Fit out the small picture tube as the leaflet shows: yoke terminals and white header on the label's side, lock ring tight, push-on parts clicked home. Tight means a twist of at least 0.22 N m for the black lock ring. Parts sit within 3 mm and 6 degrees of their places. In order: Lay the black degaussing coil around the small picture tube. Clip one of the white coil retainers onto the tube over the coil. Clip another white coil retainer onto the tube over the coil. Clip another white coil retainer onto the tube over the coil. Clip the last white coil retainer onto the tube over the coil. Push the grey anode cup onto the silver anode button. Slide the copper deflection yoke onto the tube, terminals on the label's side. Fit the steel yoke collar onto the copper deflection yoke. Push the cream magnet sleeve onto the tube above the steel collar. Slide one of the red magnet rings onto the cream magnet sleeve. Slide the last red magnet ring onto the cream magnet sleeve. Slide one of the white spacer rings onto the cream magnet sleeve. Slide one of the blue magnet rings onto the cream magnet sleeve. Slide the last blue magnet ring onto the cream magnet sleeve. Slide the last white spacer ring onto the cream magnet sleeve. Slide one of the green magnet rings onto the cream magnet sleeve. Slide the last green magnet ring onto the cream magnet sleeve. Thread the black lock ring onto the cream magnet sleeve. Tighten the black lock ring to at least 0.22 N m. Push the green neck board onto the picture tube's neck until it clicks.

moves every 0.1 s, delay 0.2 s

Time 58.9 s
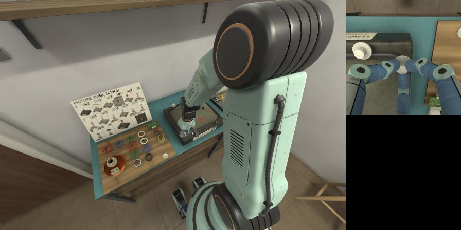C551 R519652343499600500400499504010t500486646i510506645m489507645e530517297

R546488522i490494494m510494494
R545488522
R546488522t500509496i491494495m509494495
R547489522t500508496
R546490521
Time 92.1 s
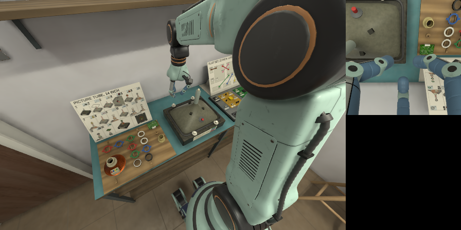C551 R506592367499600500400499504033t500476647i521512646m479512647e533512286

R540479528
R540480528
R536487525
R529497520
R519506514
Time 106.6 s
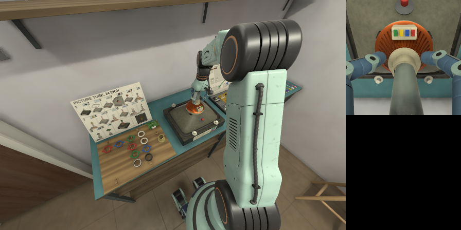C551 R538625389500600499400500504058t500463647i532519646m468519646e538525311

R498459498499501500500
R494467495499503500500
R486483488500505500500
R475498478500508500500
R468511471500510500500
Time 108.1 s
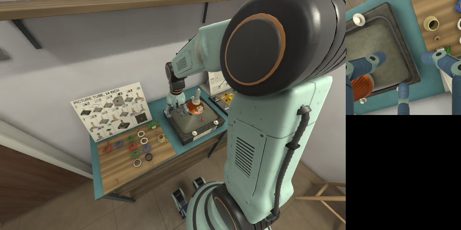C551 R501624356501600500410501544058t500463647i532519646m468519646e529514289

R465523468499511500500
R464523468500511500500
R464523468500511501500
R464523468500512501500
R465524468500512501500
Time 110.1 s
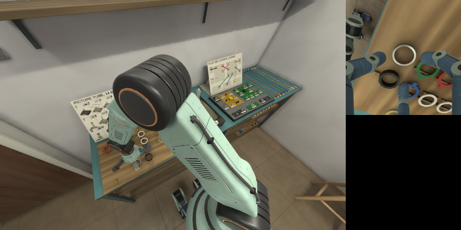C551 R446668307500600500453500588058t500463647i532519646m468519646e490533291

R500513500
R499525500
R498526500
R499518500
R500509500
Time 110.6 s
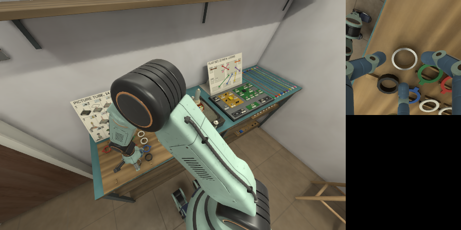C551 R445673307500600500453500588058t500463647i532519646m468519646e487536292

hold
R500500500
hold
Rt500506500i495497500m505497500
Rt500512500i490494500m510494500
Rt500512500i490494500m510494500
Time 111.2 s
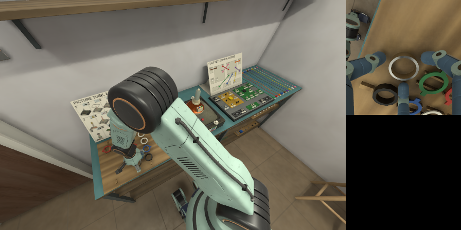C551 R445678307500600500453500588058t500463647i532519646m468519646e485539293

Rt500504499i495497499m505497499
Rt500514494i482489491m518489491
Rt500525487i468482480m531481480
Rt500531483i463479474m537478474
Rt500531483i463479474m537478474
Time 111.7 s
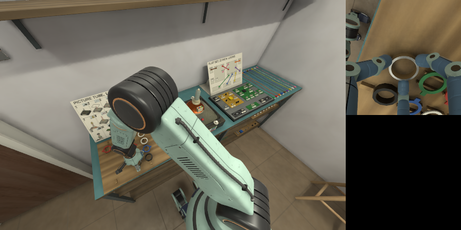C551 R445678307500600500453500588039t500473646i524514646m476514646e485539293

R500498500t500531483
R501486501500499500500m537478473
R504473503500498500500
R513464511500496500500
R523462520500494500500
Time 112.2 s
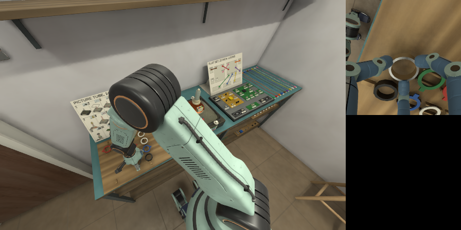C551 R446674307500600500452500588037t500474645i523513645m477515645e486538293

R530463528500493500500
R534469530500493499500
R535471532500492499500
R535471532500492499500
R534472532500493499500
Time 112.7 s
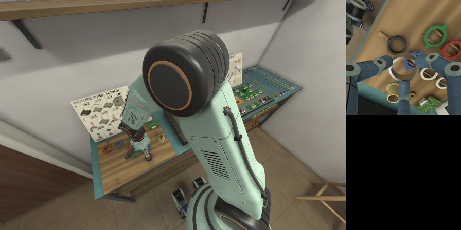C551 R460655319499600500442499582037t500474645i523513645m477515645e503524292

R535471533500493499500m536476473
R536471533500493499500
R535472532501493499500
R535472532501492499500
R535472532500492499500
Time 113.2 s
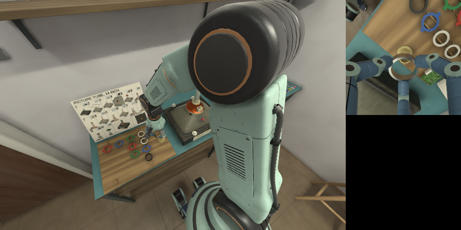C551 R479639337499600500432500573037t500474645i523513645m476514645e519517290

R535472532500493499500
R535472533501493499500
R535472533501493499500
R535472532500493499500
R535472532500493499500
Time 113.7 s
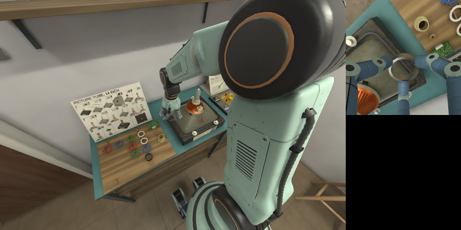C551 R498624354499600500422499562037t500474645i523514645m476514645e529513288

R535472532500492499500
R535472532500492499500
R535472532501493500500
R535472532501493500500
R535473532500493499500
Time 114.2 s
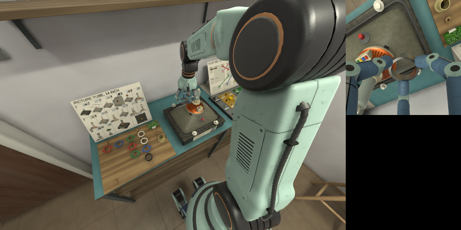C551 R518608371499600500414500551037t500474645i523514645m476514645e533514291

R533478530500493499500
R530485528501494499500
R521500519501496499500
R512514511500497499500
R505519505
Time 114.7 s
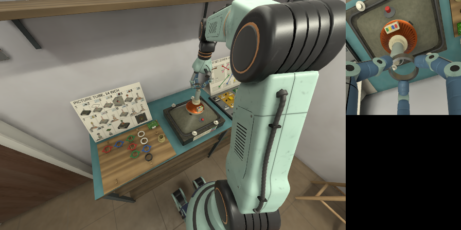C551 R535596386500600500408500540037t500474645i523513645m476514645e537518300

R501518501
R500511499
hold
hold
R500514501499500503500
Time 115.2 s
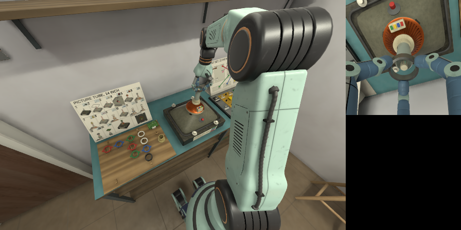C551 R537604388500600500407500538037t500474645i523513645m476514645e538520304

R501528501498500505500
R503533502497500506500
R503531502497500506500
R502525501
R501517500
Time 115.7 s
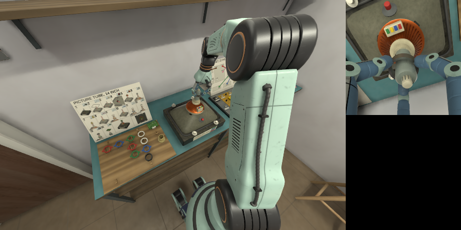C551 R538615389493600496408495538037t500474645i523513645m476514645e539523308

R500510499
R500505500
R499502500
R498501499
R497500498
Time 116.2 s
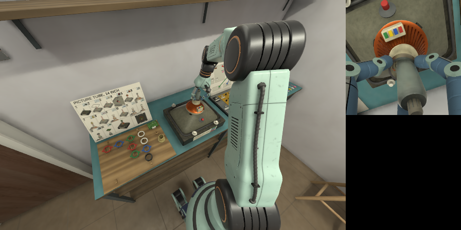C551 R538622389491600496408494538037t500474645i523513645m476514645e540526312

R497500498
R498501499
R499502499501500498500
R499503500502500496500
R499503500503500495500
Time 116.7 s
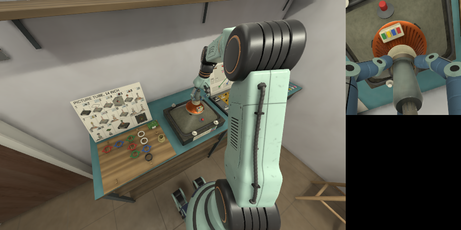C551 R537623388492600496408494538037t500474645i523513645m476514645e539525312

R499504500503500495500
R500505500502500496500
R500506500501500497500i464480475m536475473
R500508500
R500509500
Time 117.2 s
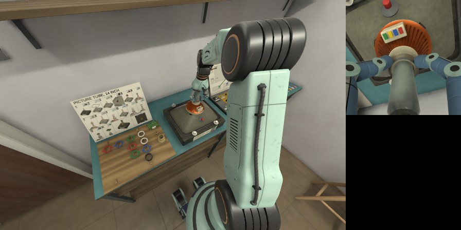C551 R537625388500600500407500538037t500474645i523513645m476514645e538524310

R501509500
R501509500
R500512501
R500512501i465479474m538479473
R500509501
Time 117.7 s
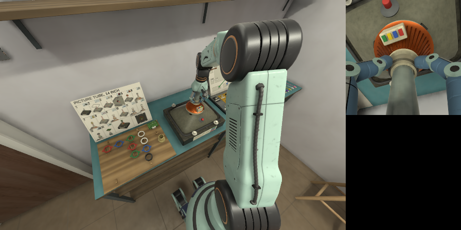C551 R537627389501600501407500538037t500474645i522513645m475513645e537525312

R501503501
R501497501
R500496501
hold
hold
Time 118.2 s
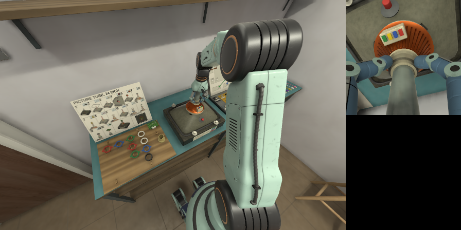C551 R537627388501600500408501538037t500474645i522513645m476514645e537525311

Rt500517493i480488490m521488490
Rt500501500i499500500m501500500
Rt500498500i501501500m498501500
Rt500496500i503502500m497502500
Rt500496499m497502499
Ri502501500m498501500
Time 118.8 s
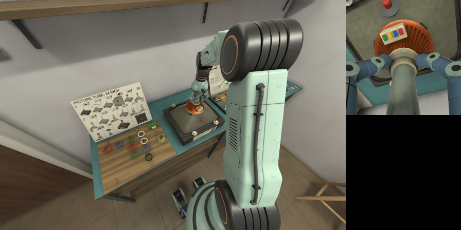C551 R537626388501600500407500538042t500471646i525514646m474515646e537525311

Rt500498500i502502500m498501500
Rt500498501i503502501m498501501
R500493499t500498501
R500479500
R501465500t500499500i502501500m499500500
R501457500
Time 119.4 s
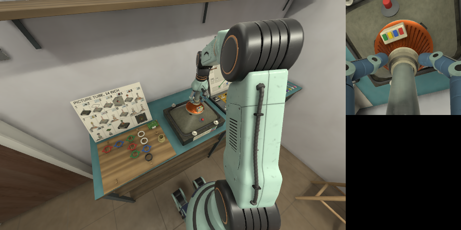C551 R537625388501600500407500538051t500466646i529517646m471517646e537524310

R498459498
R494469496500501500500
R485484490
R475503482499502500500
R468517476499503501500
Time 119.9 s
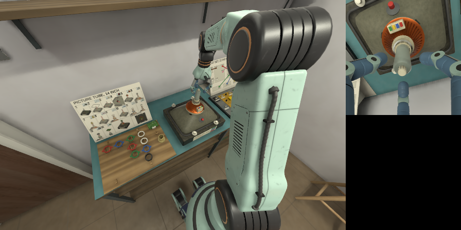C551 R536605387501600501408500538053t500465646i530518647m470517646e537520303

R465525474500503501500
R464528474500502500500
R464530474500503500500
R464530474500503501500
R464529473500503501500
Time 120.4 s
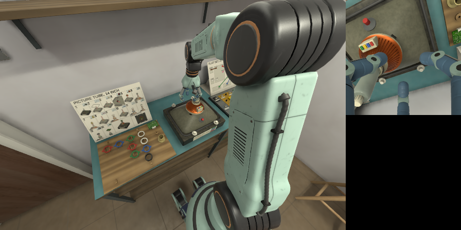C551 R520614376501600501409500542053t500465646i530518647m470517646e533517297

R464529473
R464530474499502501500
R465531474499503501500
R466532474500503500500
R467533476500503500500
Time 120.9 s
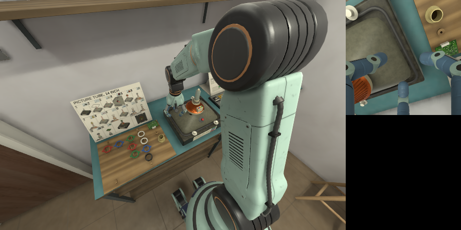C551 R500630362500600500412500547053t500465646i530518647m470517646e527518296

R469536477500503501500
R473539480500503501500
R480540485500502501500
R488535491500502501500
R495525496
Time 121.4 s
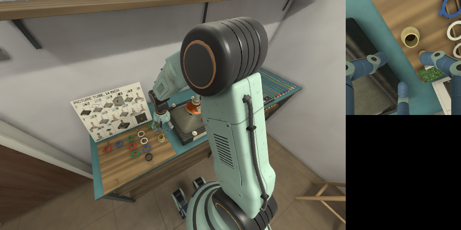C551 R483650349501600500415500552053t500465646i530518647m470517646e516523301

R499514499
R500506500
hold
hold
hold
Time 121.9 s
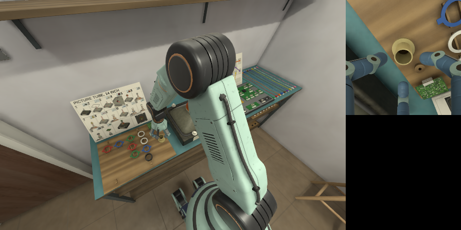C551 R479662347500600500415500553053t500465646i530518647m470517646e510529306

R501509500
R501518499
R500523499499500500500
R500522499
R500518500
R500512500
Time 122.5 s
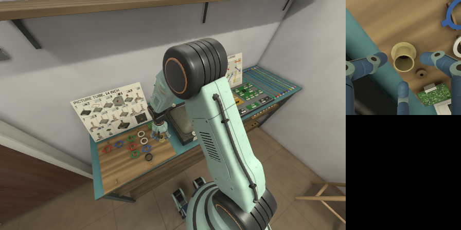C551 R479668346500600500415500553053t500465646i530518647m470517646e508533309

hold
R500501500
R500500500
hold
Rt500505500i495497500m505497500
Rt500511500i490494500m510494500
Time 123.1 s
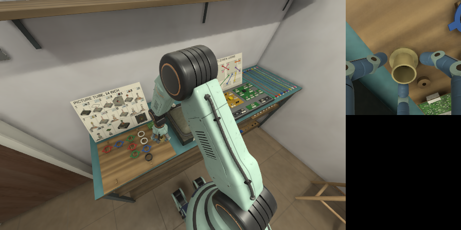C551 R479674346500600500415500553053t500465646i530518647m470517646e506536312

Rt500511500i490494500
Rt500503499i495497498m505497498
Rt500514494i482489491m518490491
Rt500504499i494496498m506497498
Rt500514495i482490492m517491492
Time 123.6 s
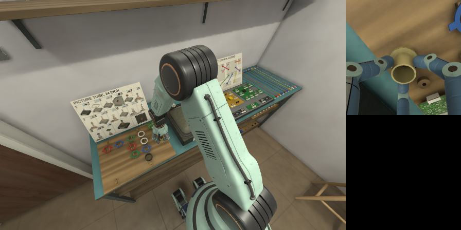C551 R479674346500600500415500553033t500475646i521512646m479512645e506536312

Rt500525487i469483480m529483481
Rt500530483i464480473m534480474
Rt500527485i467481476m532482477
R500498500t500525487i470482479m530484480
R500486500t500523488i472482481m528485482
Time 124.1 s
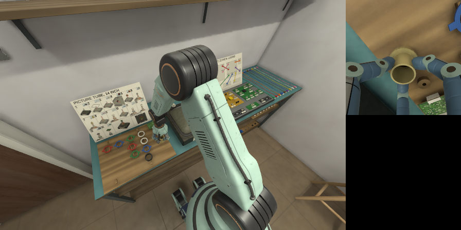C551 R479674346500600500415500553027t500478645i518511645m481510645e506536312

R501473501t500522489i473483482m527485483
R503460502t500521489i474484483m526486484
R506452504
R510450507t500521490i475484484m525486485
R514450511
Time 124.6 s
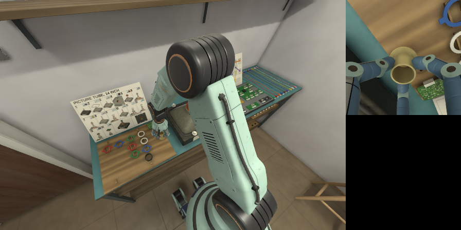C551 R480660347500600500415500553027t500478645i519511645m482510645e510529306

R518453514t500520490m525487485
R521456516
R524457518
R526459520m524487486
R528462521
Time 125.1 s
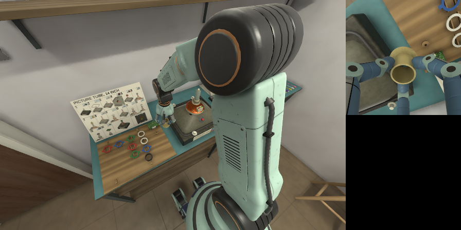C551 R488637353499600500415500553027t500478645i519511645m482510645e522518295

R530464522
R531465524
R533467525
R534469526
R534471525
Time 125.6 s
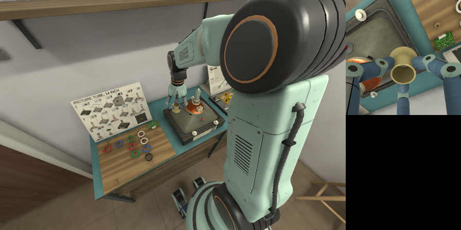C551 R506614365499600500415500553027t500478645i519511645m482510645e530514291

R536472527
R537474527
R536476527
R534478526501500500500
R529485522
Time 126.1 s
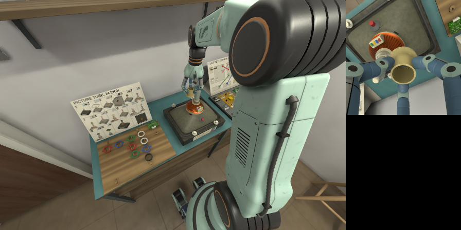C551 R525598379499600499416500554027t500478645i519511645m482510645e535516295

R523492517
R514501510
R505508504
R501507500
hold
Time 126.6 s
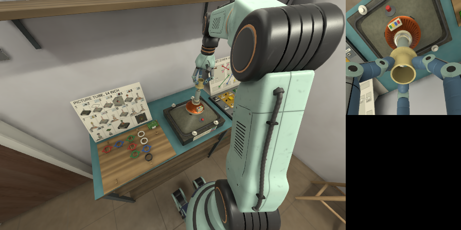C551 R537593388499600500415499553027t500478645i519511645m482510645e538519302

hold
hold
R498509501499500498500
R498517502497500497500
R498518502
R499516501
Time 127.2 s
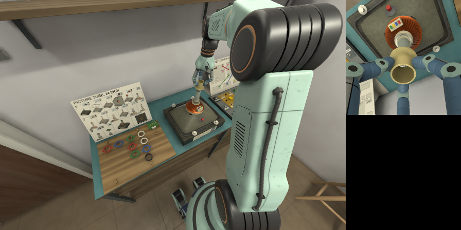C551 R537596388500600500416501554027t500478645i519511645m482510645e538520303

R500518500
R500523499
R500528500
R500530500
R500524500
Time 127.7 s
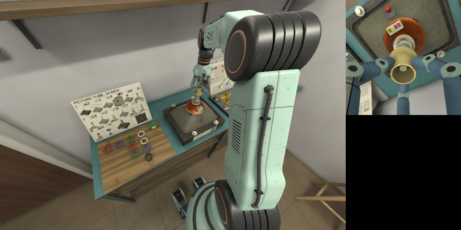C551 R537607389502600497416503553027t500478645i519511645m482510645e537522307

R500516500
R500511500
R500508500
R500506500
hold
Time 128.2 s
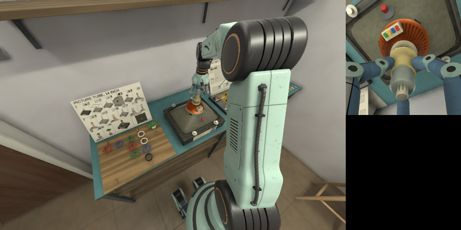C551 R537618389502600497416503553027t500478645i519511645m482510645e537524310

R500501501
R500497501
R500496500
hold
hold
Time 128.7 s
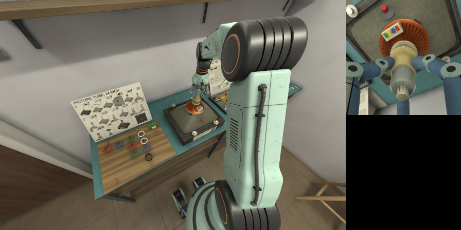C551 R537618389502600497416503553027t500478645i519511645m482510645e537524310

Rt500515493i481488489m518490490
Rt500505498i493496497m506496497
Rt500499500i501500500m499500500
Rt500497500i502502500m497502500
Rt500496500i504502500m496503500
Rt500493500i506504500m493505500
R500501500m494504501
hold
